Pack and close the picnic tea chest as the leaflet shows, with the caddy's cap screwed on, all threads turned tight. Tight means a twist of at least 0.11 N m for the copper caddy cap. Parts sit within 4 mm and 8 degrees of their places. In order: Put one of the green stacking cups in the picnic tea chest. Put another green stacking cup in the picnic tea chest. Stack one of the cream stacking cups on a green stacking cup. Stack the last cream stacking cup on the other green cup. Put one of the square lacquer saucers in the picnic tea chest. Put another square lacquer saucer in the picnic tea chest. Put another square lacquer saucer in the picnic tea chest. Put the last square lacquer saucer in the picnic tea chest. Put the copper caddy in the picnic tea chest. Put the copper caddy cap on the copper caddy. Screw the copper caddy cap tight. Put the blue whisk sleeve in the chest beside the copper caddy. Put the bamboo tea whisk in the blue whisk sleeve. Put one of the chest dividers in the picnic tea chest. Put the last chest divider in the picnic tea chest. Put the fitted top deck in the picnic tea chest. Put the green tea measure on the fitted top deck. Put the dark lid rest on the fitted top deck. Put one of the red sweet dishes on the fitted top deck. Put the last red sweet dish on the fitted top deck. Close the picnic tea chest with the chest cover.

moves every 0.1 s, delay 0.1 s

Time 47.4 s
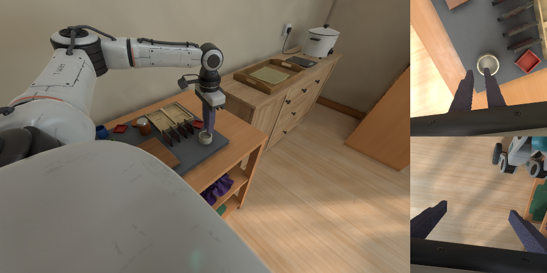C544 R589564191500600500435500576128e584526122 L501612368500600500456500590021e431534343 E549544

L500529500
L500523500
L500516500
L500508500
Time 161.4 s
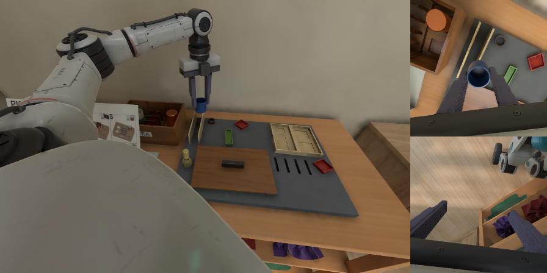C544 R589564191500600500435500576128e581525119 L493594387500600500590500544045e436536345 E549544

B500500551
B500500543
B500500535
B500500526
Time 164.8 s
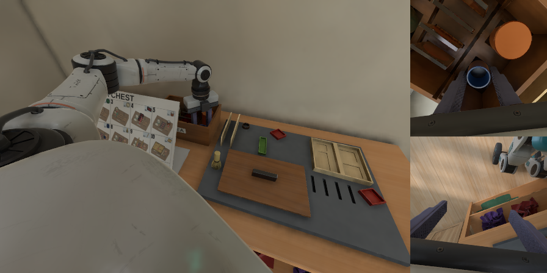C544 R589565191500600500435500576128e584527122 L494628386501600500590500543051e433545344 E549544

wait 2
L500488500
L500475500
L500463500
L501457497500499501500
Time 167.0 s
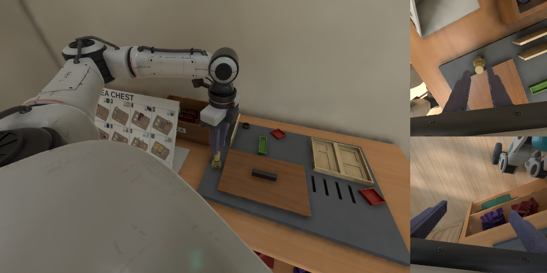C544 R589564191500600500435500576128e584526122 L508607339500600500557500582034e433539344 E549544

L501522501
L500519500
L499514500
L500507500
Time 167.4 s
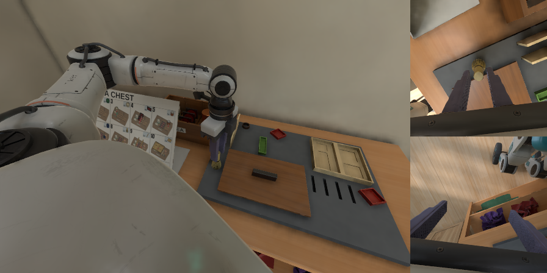C544 R589564191500600500435500576128e584526122 L508616339500600500557500582034e434542344 E549544

hold
hold
L500500500500500500466
hold
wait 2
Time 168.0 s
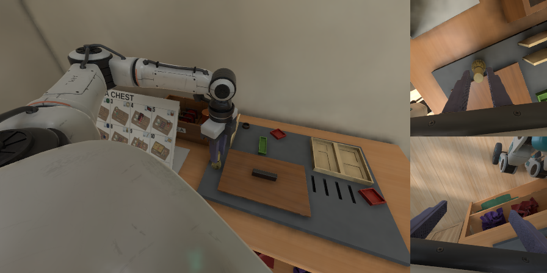C544 R589564191500600500435500576128e584526122 L508617339500600500557500582031e434542344 E549544

hold
hold
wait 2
L500491500
L500480500
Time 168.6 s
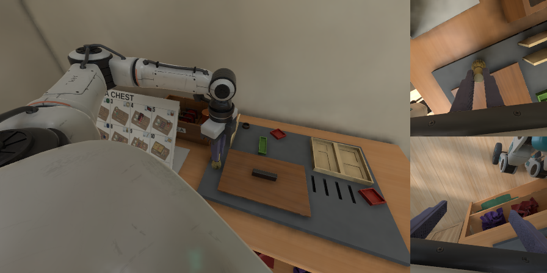C544 R589564191500600500435500576128e584526122 L508616339500600500557500582019e434542344 E549544

L500471500
L499465502
L496462511500498500500e496486498
L493462522500496500500
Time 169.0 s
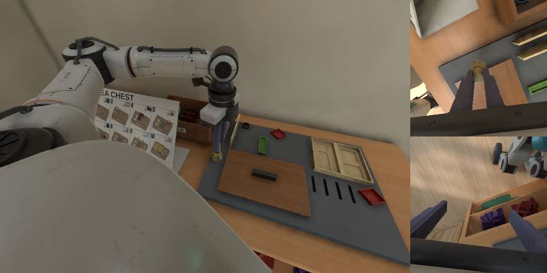C544 R589564191500600500435500576128e584526122 L508603340500600500557500582019e433540344 E549544

L490468532500495500500
L488478540500494500500
L487487545500493500500
L486494546500492501500
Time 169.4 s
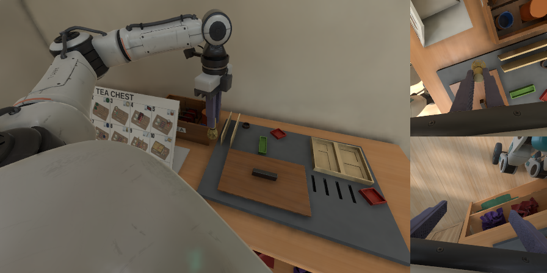C544 R589564191500600500435500576128e584526122 L503590355501600499549500587019e430535343 E549544

L486499547501492501500
L486502546501493500500
L487504542501493500500
L489507537502494500500
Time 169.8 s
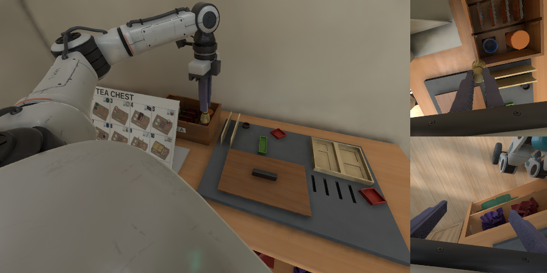C544 R589564191500600500435500576128e584526122 L497589375501600498539501592019e430536343 E549544

L492509527502496500500
L495509518501497500500e503498501
L498505509
L500501503
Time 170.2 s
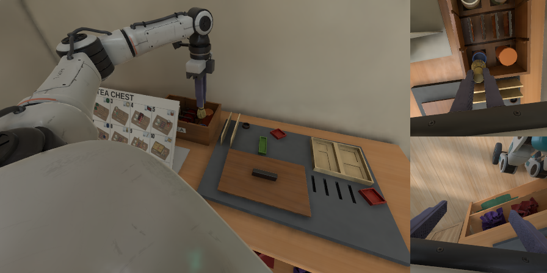C544 R589564191500600500435500576128e584526122 L494593386501600499533500594019e432537344 E549544

hold
L500500500
L500501500
L500508500500500501500
L500516500
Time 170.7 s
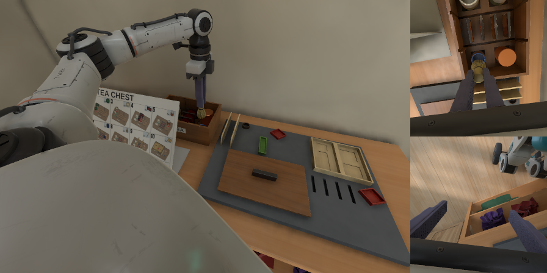C544 R589564191500600500435500576128e584526122 L494594386501600500533500594019e432536344 E549544

L500523500
L500526500
L500523499
L500518500
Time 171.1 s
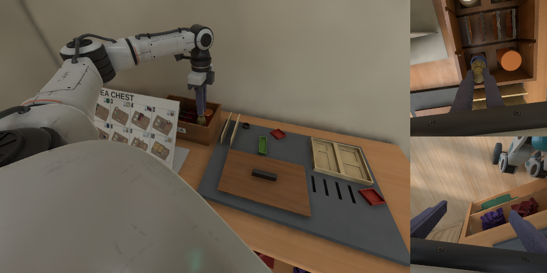C544 R589564191500600500435500576128e584526122 L494604386500600500533500594019e432539344 E549544

L500514500
L500511500
L500509500
L500510500
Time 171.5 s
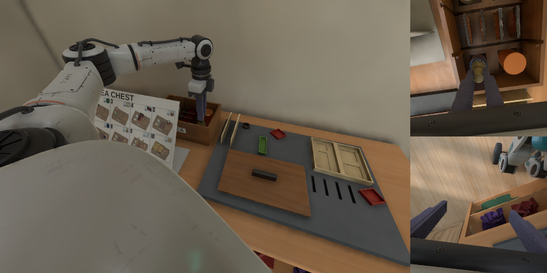C544 R589564191500600500435500576128e584526122 L494610386500600500533500594019e432541344 E549544

L500512500
L500514500
L500514500
L500513500
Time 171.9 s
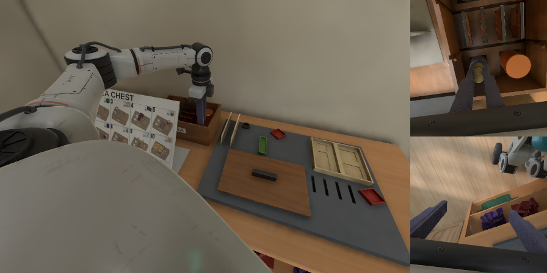C544 R589564191500600500435500576128e584526122 L494616386500600500533500594019e432542344 E549544

L500510500
L501507500
hold
L500501500
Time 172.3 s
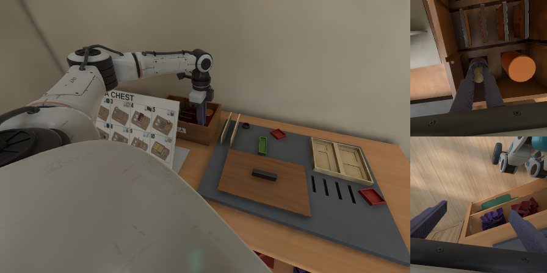C544 R589564191500600500435500576128e584526122 L494619386500600500533500594019e433543344 E549544

hold
hold
L500501500500500500510
L500501500500500500506
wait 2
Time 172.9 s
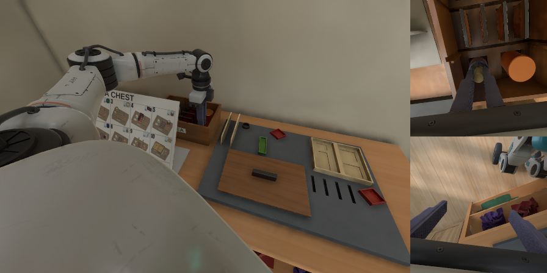C544 R589564191500600500435500576128e584526122 L494619386500600500533500594028e433543344 E549544

hold
hold
hold
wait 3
L500489500
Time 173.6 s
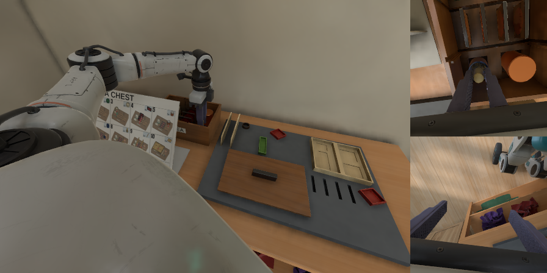C544 R589564191500600500435500576128e584526122 L494620386500600500533500594025e433544344 E549544

L500477500500499500500
L502471500500496500500
Re500500500 L504471500500492501495e504489501
L508480500500487501500
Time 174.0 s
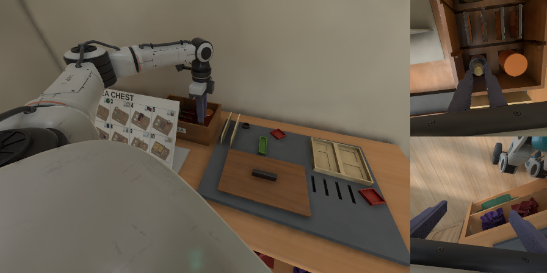C544 R589564191500600500435500576128e584526122 L495610386500600500529500596025e432542344 E549544

L511489500500484500500
L511495501500482500500
L511496501500481500500
L511497500500481500500
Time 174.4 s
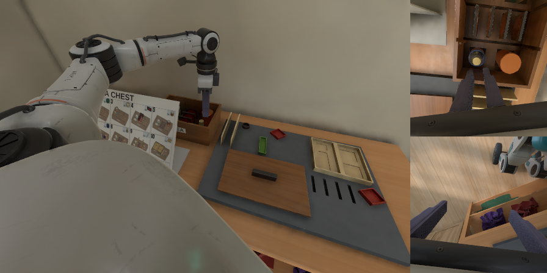C544 R589564191500600500435500576128e584526122 L499605386499600500504500600020e436539345 E549544

L511498500500481500500
L512499500500482500500
L511499501500482500500
L511499501500481500500
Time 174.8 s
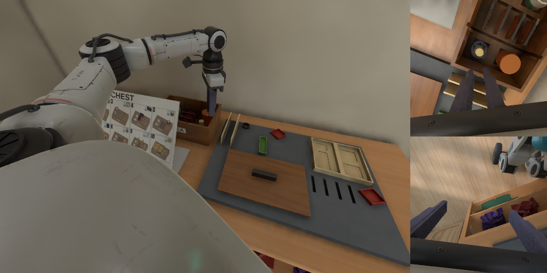C544 R589564191500600500435500576128e584526122 L504604386499600500476500597020e441539346 E549544

L511500500500481500500
L512500500500482500500e511496501
L511500501500482500500
L511500501500481499500
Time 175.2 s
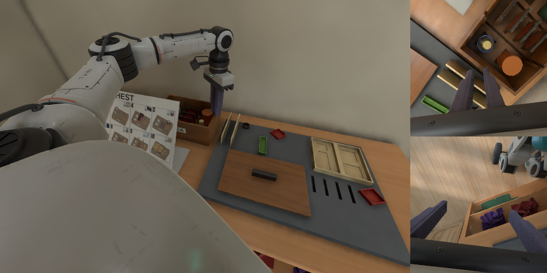C544 R589564191500600500435500576128e584526122 L509604387499600499449500586020e446538347 E549544

L511502500500481500500
L512502500500482500500
L512502500500482500500
L511502501500481500500
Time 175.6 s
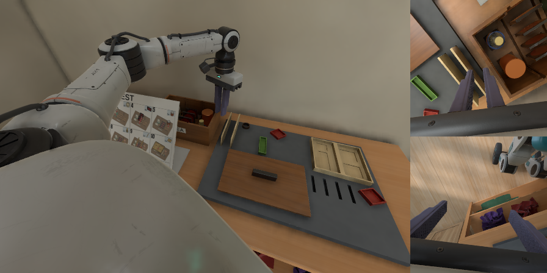C544 R589564191500600500435500576128e584526122 L514604387500600499427500568020e450538347 E549544

L511503501500481500500
L511505500501482500500
L511507500501483500500
L509511501500486500500
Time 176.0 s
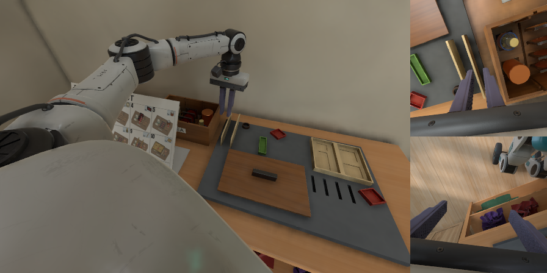C544 R589564191500600500435500576128e584526122 L519606387499600500411500545020e455539347 E549544

L506514501500490500500
L503510500500494499500
hold
hold
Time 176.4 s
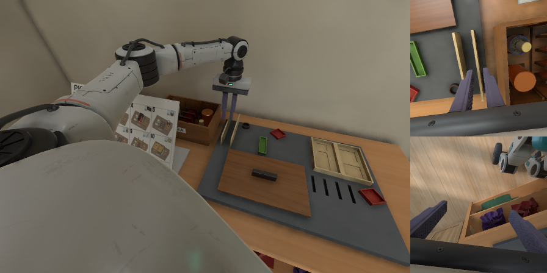C544 R589564191500600500435500576128e584526122 L521611387500600499405500532020e458541347 E549544

hold
L501509500501501500500
L501519500e503504501
L501525500e503506500
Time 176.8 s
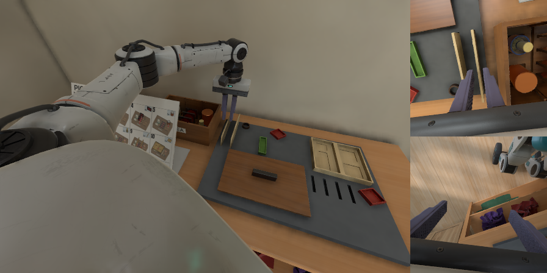C544 R589564191500600500435500576128e584526122 L522613387500600500406500533020e458542347 E549544

L501526500
L500523500
L500516500
L500508500
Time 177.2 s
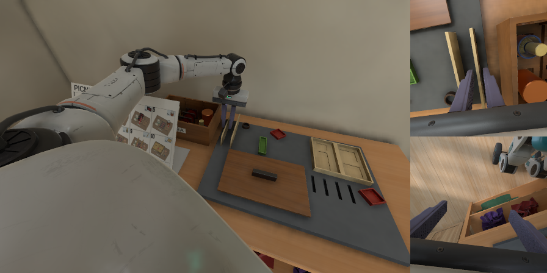C544 R589564191500600500435500576128e584526122 L522624387500600500406500533020e459546347 E549544

hold
hold
L500500500500501500480
hold
hold
